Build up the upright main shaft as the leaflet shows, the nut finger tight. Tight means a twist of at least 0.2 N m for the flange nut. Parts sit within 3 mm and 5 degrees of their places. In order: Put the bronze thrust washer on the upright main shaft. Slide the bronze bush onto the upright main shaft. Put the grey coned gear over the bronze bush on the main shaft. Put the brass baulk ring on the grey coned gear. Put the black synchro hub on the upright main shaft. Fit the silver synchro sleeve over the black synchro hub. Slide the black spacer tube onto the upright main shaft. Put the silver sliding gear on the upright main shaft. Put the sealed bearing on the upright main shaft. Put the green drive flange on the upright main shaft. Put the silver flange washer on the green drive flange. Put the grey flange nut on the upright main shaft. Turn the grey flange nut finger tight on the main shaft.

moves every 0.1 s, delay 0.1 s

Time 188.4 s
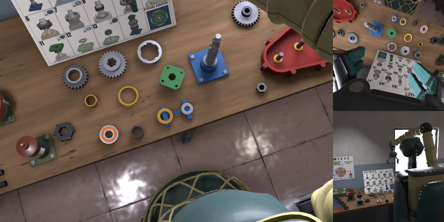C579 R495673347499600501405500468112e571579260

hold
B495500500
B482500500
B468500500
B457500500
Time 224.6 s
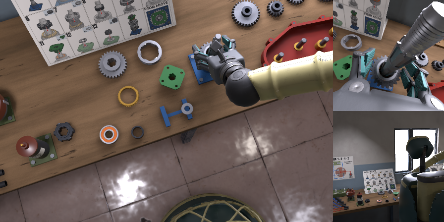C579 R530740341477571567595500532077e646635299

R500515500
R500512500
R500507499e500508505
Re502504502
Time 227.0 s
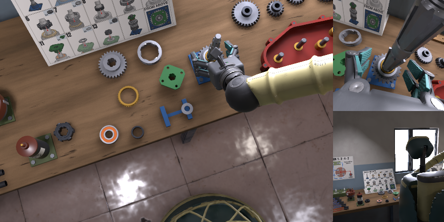C579 R531745338477571567595500532091e645638302

R500481468
R489486468500500500493
R473493470
R461499472e447486511
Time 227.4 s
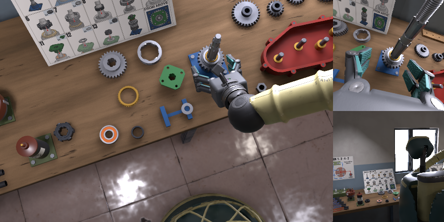C579 R529737324477570567595500532088e645632298

R454502476e440490513
R453502478e438491511
R451502481e439493509
R450502486e441497506
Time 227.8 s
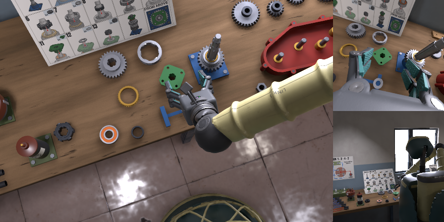C579 R509738313478570567595500532084e619627303

R449503492e444500504
R448502496e448502503
R448502499e451505502
R450503502e455507501
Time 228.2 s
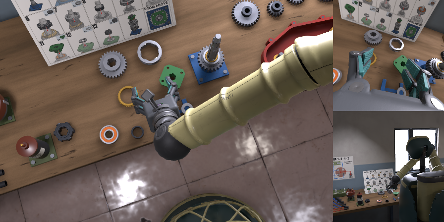C579 R486739310478571567595500532084e593627304

R456507504e461510502
R466511505e469511503
R481512504e482510504
R493510504
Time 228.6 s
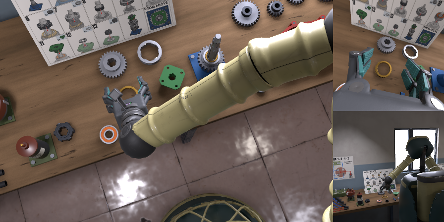C579 R469743311478571567595500532084e575630305

R499505502
hold
hold
hold
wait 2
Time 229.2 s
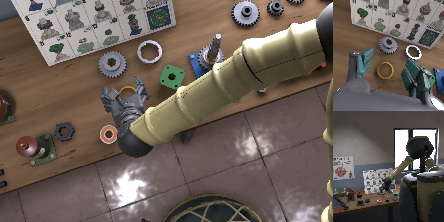C579 R468745312477571567595500532084e573632306

R501500501
hold
hold
hold
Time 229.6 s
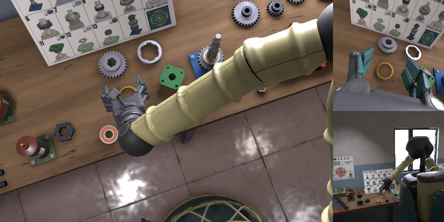C579 R468745313477571567595500532084e573632306

R500504500
R500510502
R500518504e495512507
R500524505e494517510
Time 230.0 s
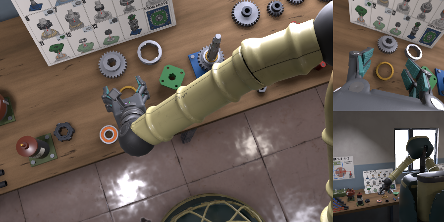C579 R468748313477570567595500532084e572633306

R501525505e494517509
R501522504e494514507
R500516502e495510505
R500510501e496507503
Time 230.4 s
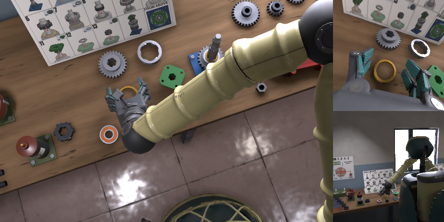C579 R469758315477571567595500532084e569641310

R500505500
hold
hold
R500500500500500500460
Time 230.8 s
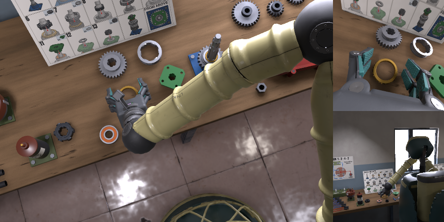C579 R469760315477570567595500532084e568643311

R500500500500500500460
R500500500500500500460
R500500500500500500490
R500500500500500500490
R500500500500500500490
hold
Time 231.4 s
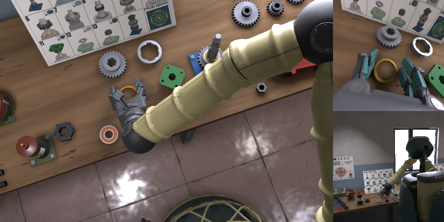C579 R469760315477570567595500532065e568642311

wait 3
R500494500
R501487500
R504475501499500500490e516484495
R509465504500500500490e526478493
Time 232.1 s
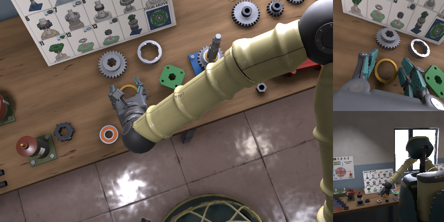C579 R469757315477571567595500532064e569640310

R520459508500500500490e537474491
R529459511e547474490
R534459513e553476489
R535461514e554479487
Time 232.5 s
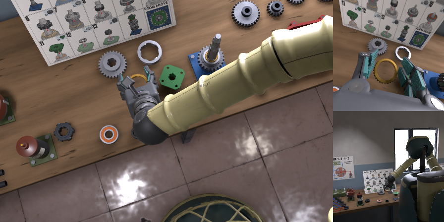C579 R479739319477571567595500533063e585630306

R535460514e554481485
R535461514e553484484
R535461514e554486482
R535462514e553490481
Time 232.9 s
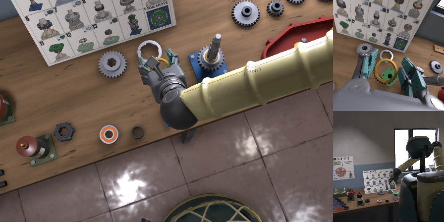C579 R495722326477571567595500533063e609622300

R536462514e553493480
R537463515e553496480
R539467515e552501480
R539473516e550506482
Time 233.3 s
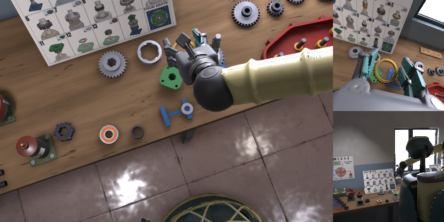C579 R511705332477571567594500533063e633619292

R538483515e545510485
R535493514e539513489
R526500510e527511494
R515504506e514508498
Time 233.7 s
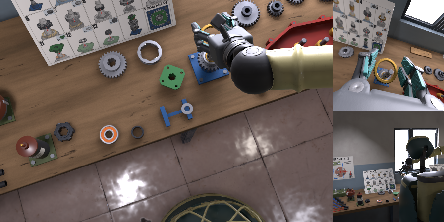C579 R527699338477571567595501533064e654623285

R505503502
R501501500
hold
hold
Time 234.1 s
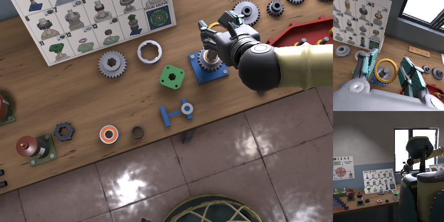C579 R530700339477571567595500532064e658625284

R500505501
R500512502
R500521502
R500527500e496510512
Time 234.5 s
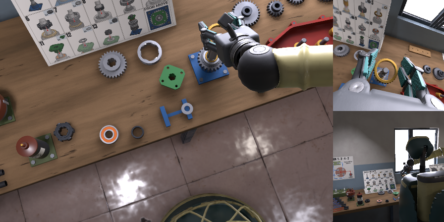C579 R530704340477571567595500532064e657626285

R499530499e496512514
R500531499e494512513
R500531499e494511513
R500530500e494512514
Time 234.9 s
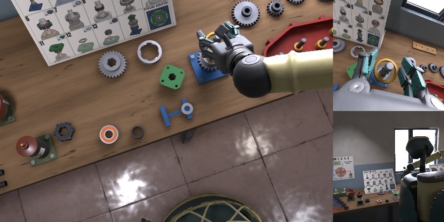C579 R530718340477571567595500532064e655631291

R499530500e493513514
R499531499e493514514
R500530499e494515514
R500527499
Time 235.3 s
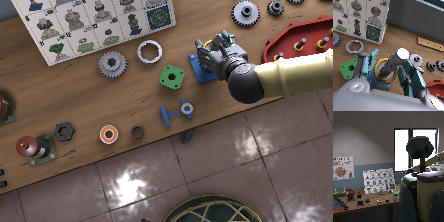C579 R530731340477571567595500532064e652636297

R500520499
R500512500
R500509500
R500507500
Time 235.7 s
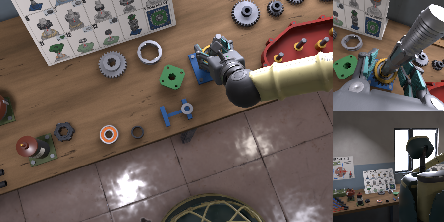C579 R530739340477571567595500532064e649641301

hold
R500502499
hold
hold
R500500500500500500500
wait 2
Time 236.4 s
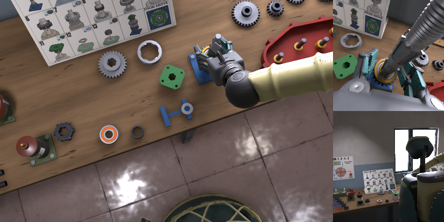C579 R530741340477570567595499532063e649641302

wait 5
R500500500500500500516
hold
hold
hold
R500499499
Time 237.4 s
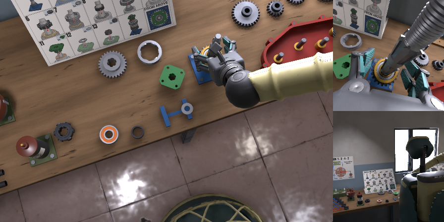C579 R530741340477570567595499532080e649641302

R501497495
R503494489499500500500
R506487479
R507481470500499500500e513490486
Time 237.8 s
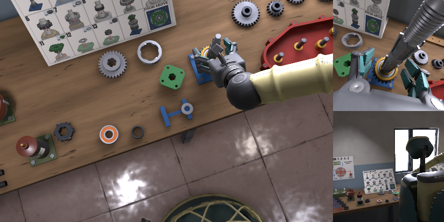C579 R531739338477571567595500532080e650640301

R500478466500496500500e510489486
R489481465500493500497e501486490
R474485466500488500500e488485496
R462490467500484500500e478486502
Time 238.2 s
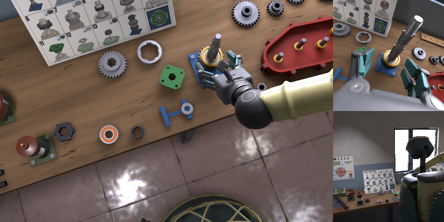C579 R531731324473570566593500538080e653635295

R456494471500483500500e472489507
R452497473499482500500e469492509
R450499476499481500500e467495511
R449502479500480500500e466498512
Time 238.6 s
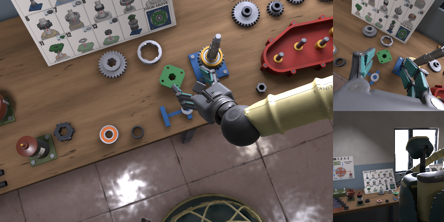C579 R513728311458571557581500559077e641629297

R447504482500480501500e464501513
R447505484499481501500e463503514
R447506485499481501500e462504513
R447508486500480501500e461506512
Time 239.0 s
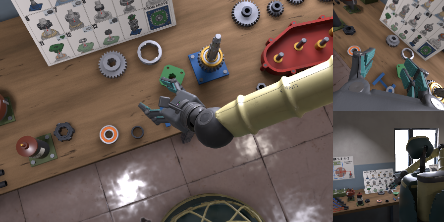C579 R490729302444571543561500579077e624628302

R447508487500480501500e460506510
R446508487500481500500e457504508
R446508487500481500500
R447508488500481501500
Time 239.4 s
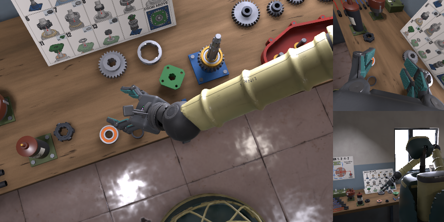C579 R467733296435571526536499593077e605629306

R447508488499481501500
R449508488499481501500e445488486
R458506490500485501500e450486482
R467505492500488500500e454483477
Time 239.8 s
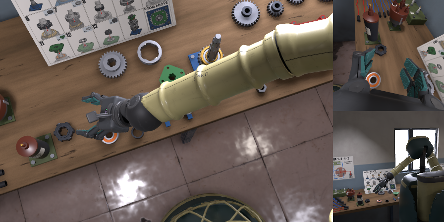C579 R444736291430571506508500600077e582625302

R471504493500489500500e449476464
R469506493500489501500e442476455
R466511493501489501500e441487459
R473514494500492500500e456502478
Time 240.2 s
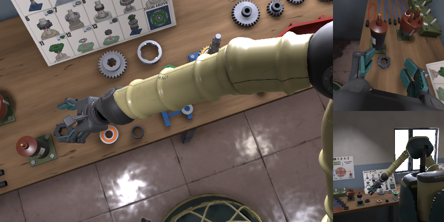C579 R430739288430571493491500600077e558615286

R485514498500496500500e480511499
R494509500e497511510
Re501506508
hold
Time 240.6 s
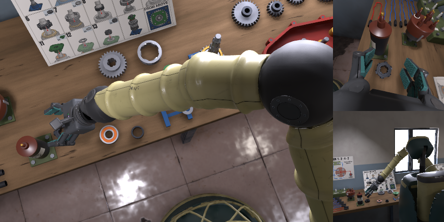C579 R422745286431571488483500599077e545617281

hold
hold
R499505499
R498511498
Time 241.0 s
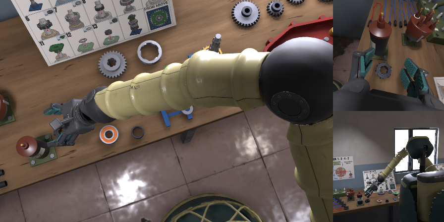C579 R422745286430571488483500599077e546617282

R497519499
R496523500500501500500
R496523499
R498519499
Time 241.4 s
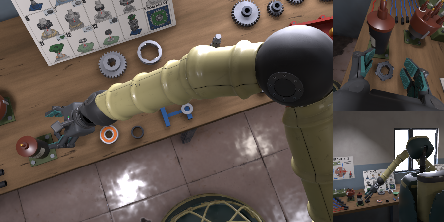C579 R421752285430571488483500599077e547627292

R500514499
R500510500
R500506500
hold
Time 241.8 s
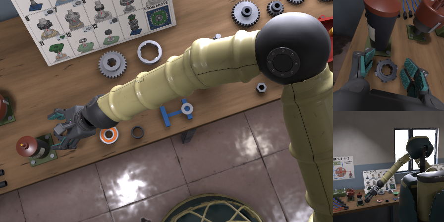C579 R420759285431571489484500599077e550638301

hold
hold
R500500500500500500460
R500500500500500500460
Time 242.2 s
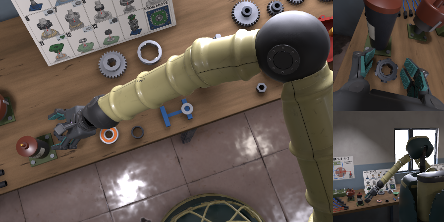C579 R420759285430571489484500599077e550639302

R500500500500500500460
R500500500500500500460
R500500500500500500490
R500500500500500500490
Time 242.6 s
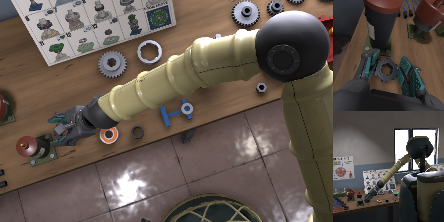C579 R420759285430571489484500599056e550639302

R500500500500500500490
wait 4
R500494500
R501487500
R504476501500501500500
R511468505500503500500
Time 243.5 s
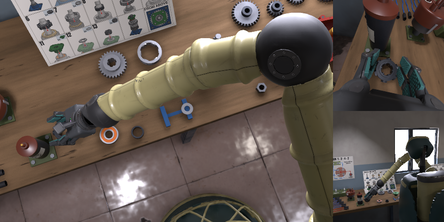C579 R421756285430571489484500599056e550635299

R524469511500506500500
R535474517500508500500
R542477521500510500500
R544477521500510500500
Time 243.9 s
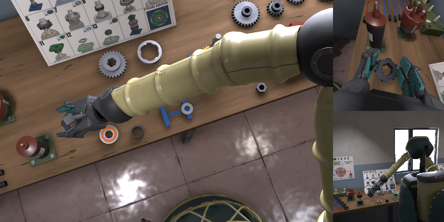C579 R432743291429571496494500600056e562625297

R544477520500510500500
R544477521500510500500
R543478521500511500500
R544478521500511500500e548488491
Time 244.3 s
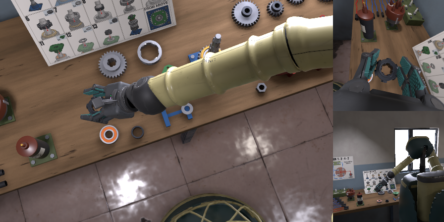C579 R452733301429570507510500600056e588623302

R544477521500510499500e546485486
R544477521500510499500e543483481
R544477521500511500500e541482478
R544478522500511500500e540483476
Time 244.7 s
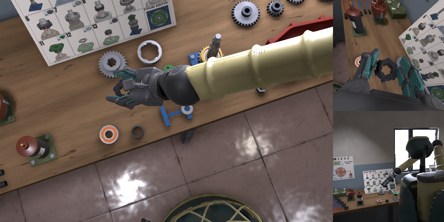C579 R471724310431571518526500597056e610618297

R544478522500511499500e539484475
R544478521500511499500e538486473
R544477521500511499500e538488473
R544477522500511499500e538491473
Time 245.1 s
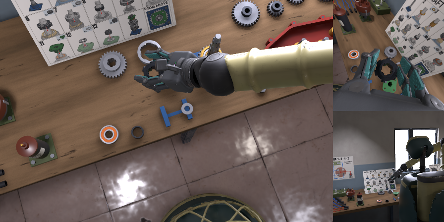C579 R491714320435571529541500591056e628612287

R544477522500511499500e539495474
R544477522501511499500e539499476
R544477522501511500500e539501477
R544478522500511500500e538504479
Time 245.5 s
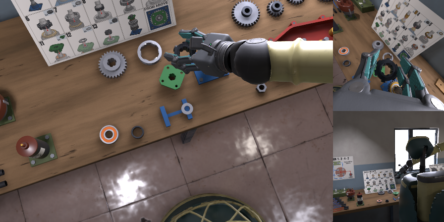C579 R511704329441571539555500583056e646610276

R541484520500509499500e533507483
R535491518500507499500e528509487
R524499513
R514503508
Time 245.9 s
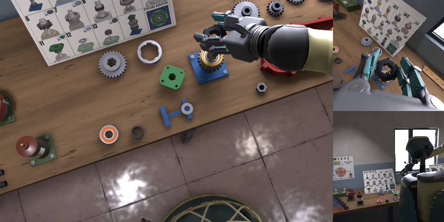C579 R527699337446571546565500576056e661614268

R506502504
R502500501500501500500
hold
hold
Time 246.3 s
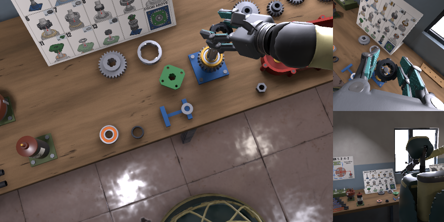C579 R530700339447571546566500576056e664616268

hold
hold
R499498499
hold
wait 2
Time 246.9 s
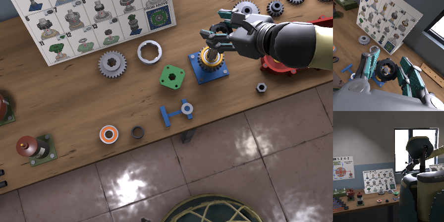C579 R530700339447571546566500575056e664615268

R499503502
R498508504
R498516504
R499523502e492502510
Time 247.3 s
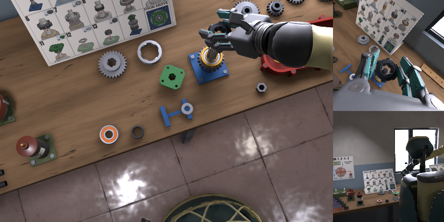C579 R529702340447571546566500576056e663615269

R500527500501501500500e494506513
R500527499
R500525499500500500500
R500521499
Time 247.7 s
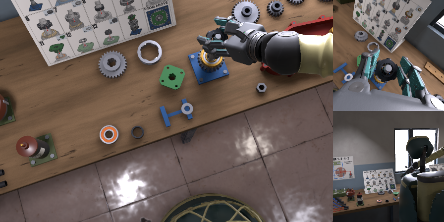C579 R529714340447571547566500575056e660618274

R500515499
R500510499
R500510500
R500514500
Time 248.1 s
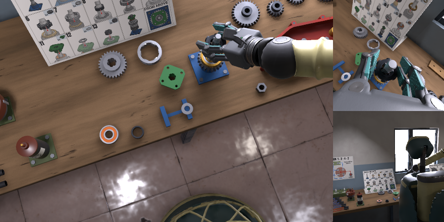C579 R529721340447571547566500575056e660622279

R500518500
R500519500e504520515
R499520500
R499520499
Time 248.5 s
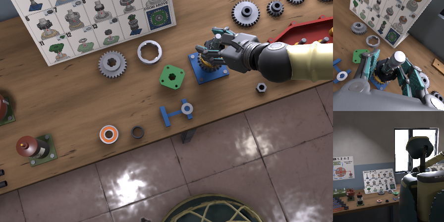C579 R530729340447571547566500575056e661628284

R500519500
R500516500
R500511499
R499508499
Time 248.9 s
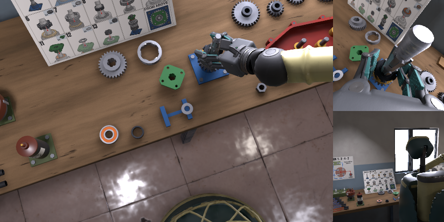C579 R530737340447571547566500575056e662635290

hold
hold
R500500500
hold
R500501500500500500516
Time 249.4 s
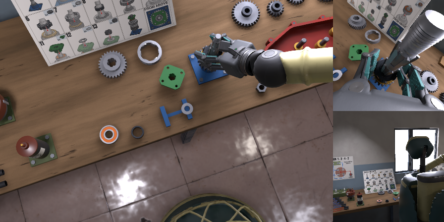C579 R529739340447571547566500575056e662637291

hold
hold
hold
R500499499
R503497496
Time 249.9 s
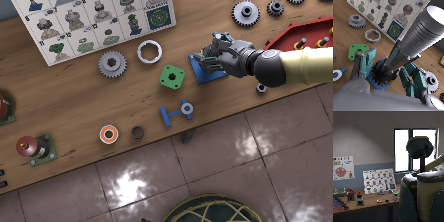C579 R529739340447571547566500575072e662637291

R508493492
R516487486
R522482480e526493472
R523478475e529492467
